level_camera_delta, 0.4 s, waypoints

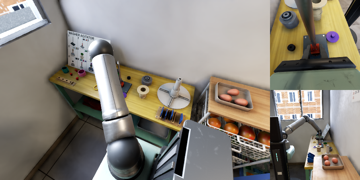R -108 675 621, 65 70 -28, -40 0 -92, 29. Camera 713, 0 77 63, 100 0 0

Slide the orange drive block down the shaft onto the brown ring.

R500500500500500501517
